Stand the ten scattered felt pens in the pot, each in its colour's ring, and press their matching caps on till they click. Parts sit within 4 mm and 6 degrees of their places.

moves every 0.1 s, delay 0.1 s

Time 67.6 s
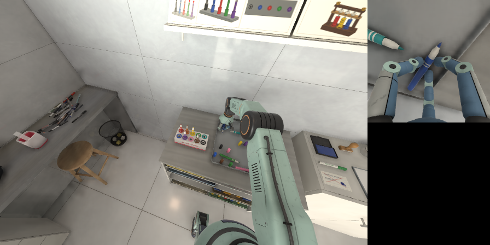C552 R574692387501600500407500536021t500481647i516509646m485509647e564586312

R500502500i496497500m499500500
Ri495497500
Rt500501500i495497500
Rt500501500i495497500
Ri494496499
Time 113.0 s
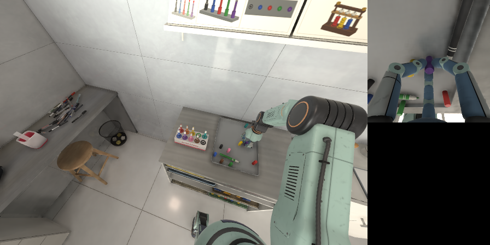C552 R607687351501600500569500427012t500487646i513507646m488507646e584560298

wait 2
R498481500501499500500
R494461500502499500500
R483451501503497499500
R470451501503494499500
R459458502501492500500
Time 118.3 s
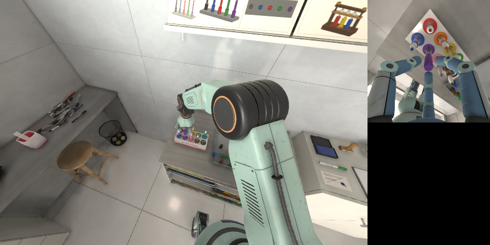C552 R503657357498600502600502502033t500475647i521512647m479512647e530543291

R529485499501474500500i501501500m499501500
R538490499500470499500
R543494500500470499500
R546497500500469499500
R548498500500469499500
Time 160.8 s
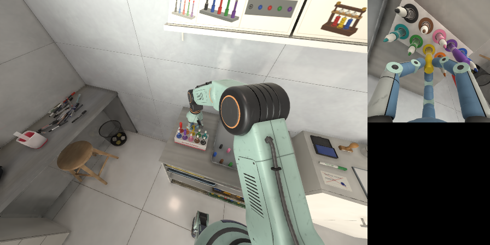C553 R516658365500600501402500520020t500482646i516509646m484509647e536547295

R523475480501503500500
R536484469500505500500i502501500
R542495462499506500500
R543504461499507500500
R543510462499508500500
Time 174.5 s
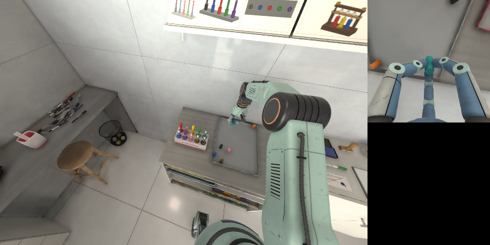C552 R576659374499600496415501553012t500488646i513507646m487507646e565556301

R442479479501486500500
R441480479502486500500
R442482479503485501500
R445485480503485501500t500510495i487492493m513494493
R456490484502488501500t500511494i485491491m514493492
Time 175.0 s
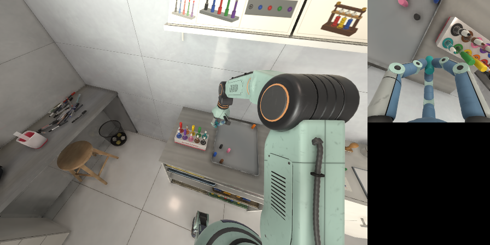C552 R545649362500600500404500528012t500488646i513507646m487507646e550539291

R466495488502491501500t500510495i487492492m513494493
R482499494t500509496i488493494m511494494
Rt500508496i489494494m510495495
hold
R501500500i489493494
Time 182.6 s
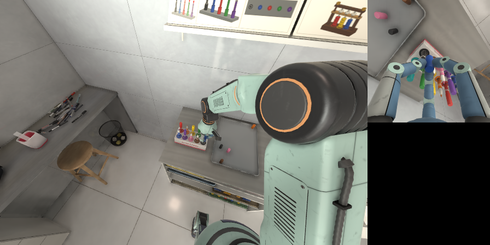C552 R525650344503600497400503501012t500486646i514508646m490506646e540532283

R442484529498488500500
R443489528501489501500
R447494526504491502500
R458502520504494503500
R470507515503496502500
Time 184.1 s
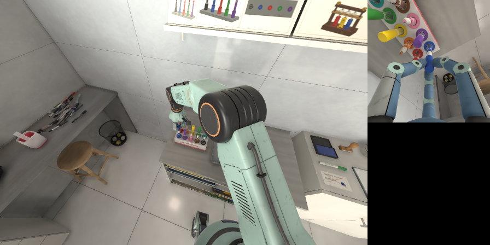C552 R492656361502600499402501481012t500486646i514508646m490506646e523550294

R500514500
R500512500
R500509500
R500506500
R500505500
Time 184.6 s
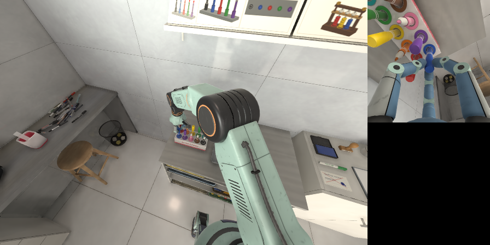C552 R492661362501600499402501481012t500486646i514508646m490506646e522553296

R500505500
R500505500499500500500
R500504499
hold
Rt500509496i489492494m511494494
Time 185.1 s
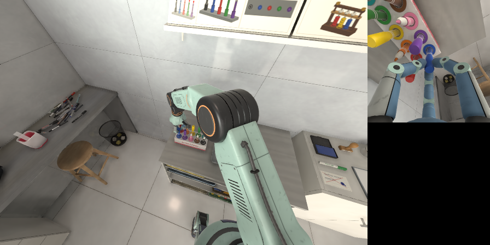C552 R491661361501600499402501481012t500486646i514508646m490506646e522553296

R500503500t500503498i496497498m504498498
R500501500t500499500i501501500m499500500
R500500500t500497500i502502500m497502500
R501497499t500495500i504503500m496502500
R507484498501501500500t500492500i507504500m491505500
R516470496501502500500i505503500m493504500
R535471490500505499500t500497500i502501500
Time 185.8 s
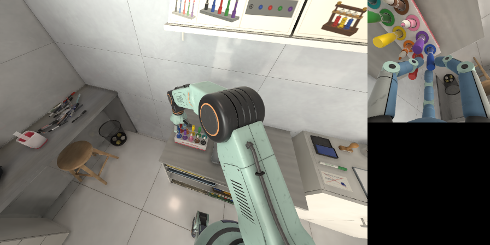C552 R495654360501600500402501482028t500478646i520512646m482511646e525547293

R553479486498508499500
R562490484497510499500i499499501
R564499483497512499500
R563506482498513499500
R562510483500514500500
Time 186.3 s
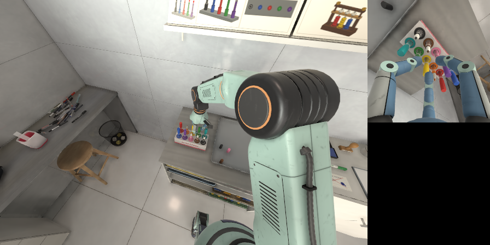C552 R527650351502600496400502502030t500477646i520511647m480512646e541535287

R562514483501514500500
R562517483501515500500
R560522483502516500500
R557526484502516500500
R552532485502514500500
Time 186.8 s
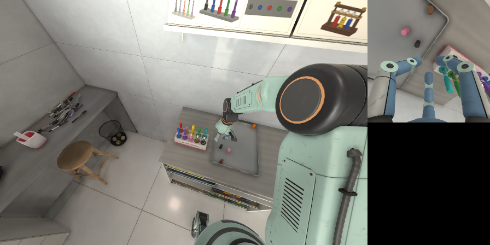C552 R560661343499600499405500530030t500477646i520511647m480512646e557534286

R546537487502513499500
R531535491501509499500
R517531495500505500500
R506518498499503500500
hold
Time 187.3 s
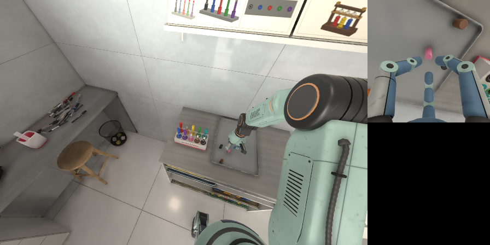C552 R574677338499600500410499544030t500477646i520511647m480512646e566542292

R500500500500500499500
R500500500
hold
R500501501
R499509500
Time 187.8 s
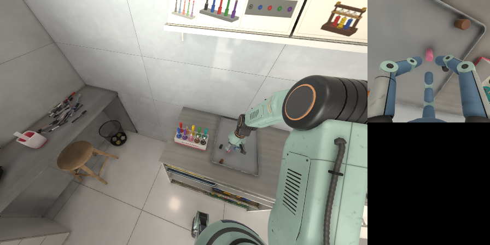C552 R575677339500600500410500544030t500477646i520511647m480512646e566542292

R499517500
R500521500
R500520500
R500514499
R500508500
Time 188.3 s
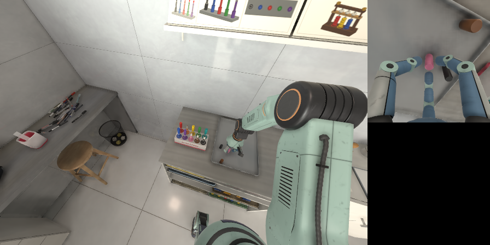C552 R574687338500600500410500544030t500477646i520511647m480512646e567549297

R500503500
hold
hold
Rt500504501i495497500m503498501
hold
Rt500504500i495497499m504498500
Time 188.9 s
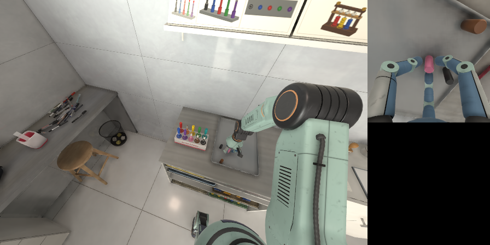C552 R574687338500600500410500544023t500481647i516509647m482510647e567549297

Rt500506500i495497500m505497500
Rt500506500i495497500m505497500
Rt500505500i495498500m505497500
Rt500501499i498499499m502499499
Rt500506497i492496496m508495496
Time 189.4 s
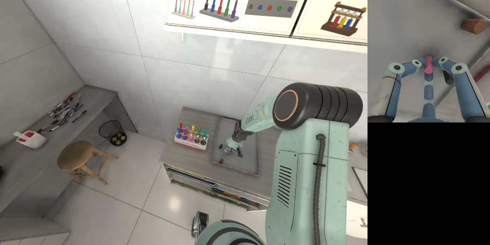C552 R574687338500600500410500544015t500485647i513507648m486508648e567549297

Rt500511494i486492491m513492491
Rt500514493i483490489m517490489
hold
Rt500512494m516491491
hold
Rm516492491
hold
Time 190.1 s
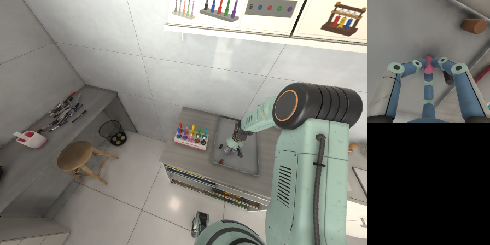C552 R574687338500600500410500544012t500486646i511506646m487507646e567549297

R499489500501500500500
R498470500503499499500
R492454501505498499500
R482446504507496499500
R470449507507493500500
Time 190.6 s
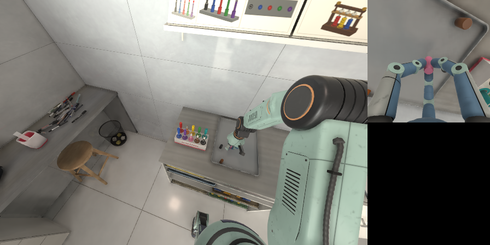C552 R572673339501600506409498542012t500486646i512506646m487508646e563536287

R459454510506490500500
R452464512503488500500
R446471514500486501500
R442478516497485501500
R439484516495485500500
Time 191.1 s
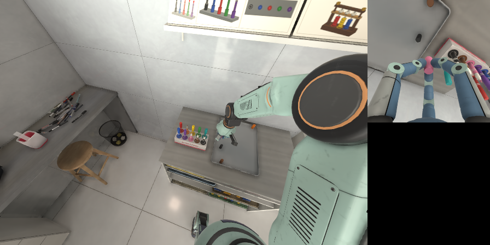C552 R547652345499599512403496522012t500486646i512506646m487508646e550527279

R439489516494485499500
R440494516493486498500
R448497514494488498500
R459500511495491499500
R474501507497494499500
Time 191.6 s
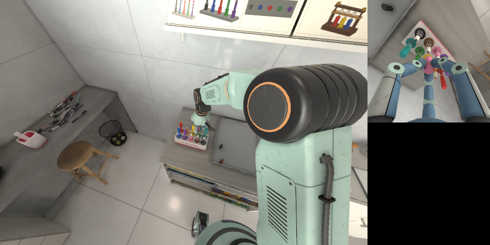C552 R517647353501600501400501497012t500486646i512506646m487508646e536535286

R490501503
R498500500
R501500500500500501500
hold
hold
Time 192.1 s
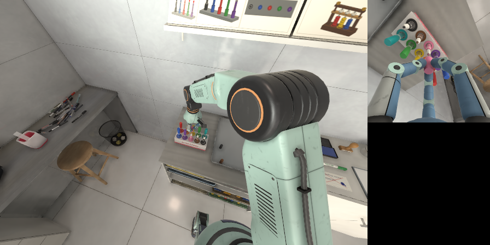C552 R512647354501600499400501493012t500486646i512506646m487508646e535537287

R500510500500500501500
R501519500
R501522501
R500519501
R500517500
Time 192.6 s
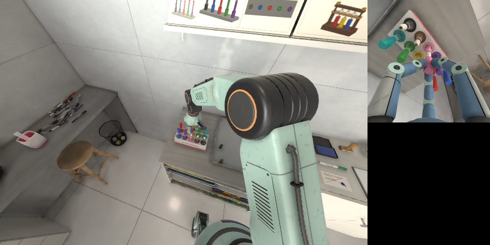C552 R512655354500600498400500493012t500486646i512506646m487508646e534541290

R500514500
R500512499
R500509500
R500506500
R500505500
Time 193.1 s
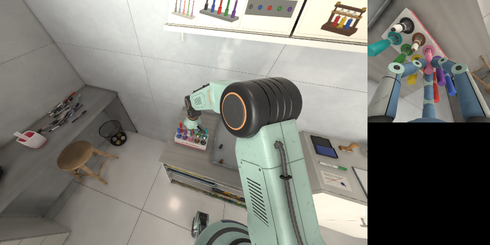C552 R512661355500600499400500493012t500487646i511506646m487508646e533543293

R500505499
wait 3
R500503500t500506497i492496496m508496496
R500502500t500499500i499500500m501500500
R500501500t500498500i502501500m498501500
R501497499t500496500i503502500m497502500
R505484496500501501500t500493500i507504500m494504500
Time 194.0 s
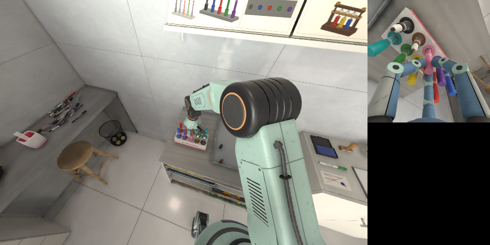C552 R512661354500600499400500493016t500484646i513507646m485509646e534543292

R513471491502502501500t500493500i507504500m493504500
R529476478502505500500i505503500m496502500
R545490467501507500500m499500500
R551506464501509500500
R552516463500510500500
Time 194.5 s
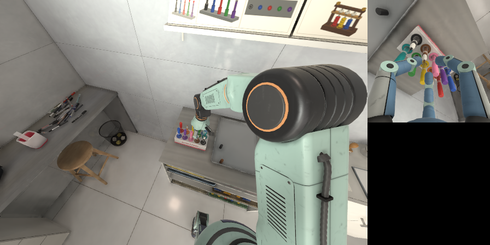C552 R527653344499600502400499502030t500477646i520511646m480512646e544530281

R549523464499510500500
R547528466499511499500
R544533467499511499500
R540536471499511499500
R529533479499508499500
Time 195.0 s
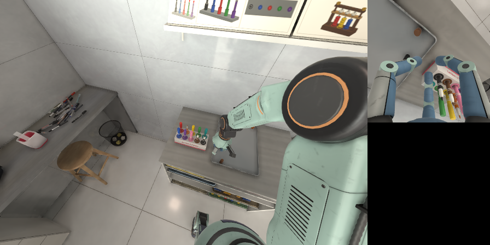C552 R552668325499600501402499522030t500477646i520511646m480511646e555531282

R518528487499505500500
R507516494
R502505498
hold
hold
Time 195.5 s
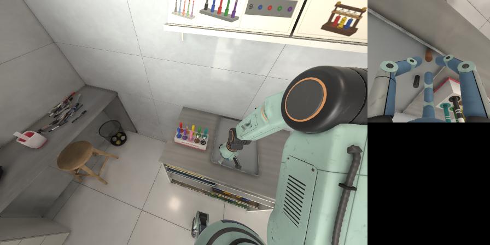C552 R559677320499600500404499528030t500477646i520511646m480511646e559535287

R500509501
R500518501500501499500
R500521501
R500519501
R500514500
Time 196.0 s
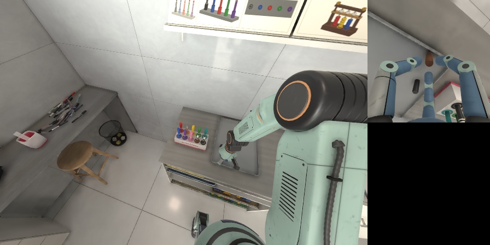C552 R559684320500600500404500529030t500477646i520511646m480511646e559541292

R500508499
R500503500
hold
hold
hold
Rt500504500i496498500m504498500
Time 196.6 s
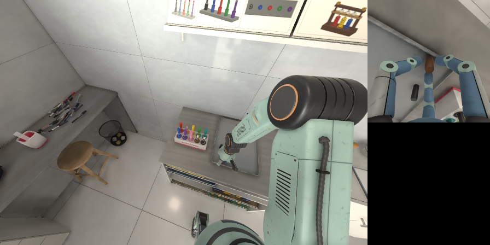C552 R559687320500600500404500529030t500477646i520511646m480511646e559543293

hold
Rt500504500i496498500
Rt500504500i496498500m504498500
Rt500504500i496498500
Rt500504500i496498500m504498500
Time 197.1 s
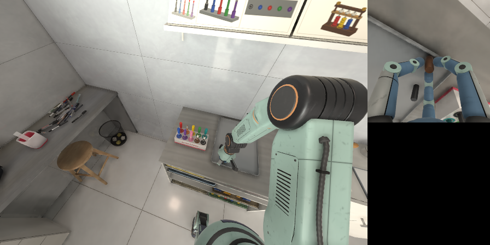C552 R559687320500600500404500529017t500484646i514508647m486508646e559543293

Rt500504500i496498500m504498500
Rt500504500i499500500m499500500
Rt500503498i494497497m505497497
Rt500508496i488493493m512493493
Rt500511493i483490489m517490489
Rt500511494i484491490m516491491
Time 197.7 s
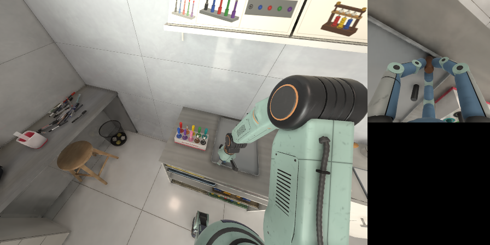C552 R559687320500600500404500529013t500486646i512507646m487507646e559543293

hold
Rm515492492
hold
hold
R498481501500499500500
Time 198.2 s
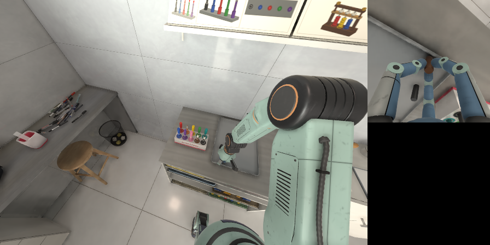C552 R559687320500600500404500529012t500487645i512507646m487507646e559543293

R494462505
R485453512499497499500
R476454520497495499500
R469457527496494499500
R464460531496494500500
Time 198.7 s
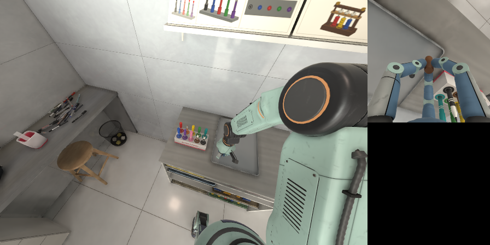C552 R552667327502600498403502523012t500487645i512507646m487507646e552530282

R462465532497494500500
R460468533498494500500
R459473534501494501500
R461479533503494501500
R469489526504495501500
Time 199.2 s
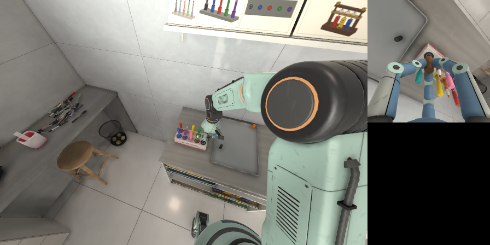C552 R531649344502600496401503512012t500487645i512507646m487507646e543531283

R477497519504496502500
R488500510m516493491
hold
hold
hold
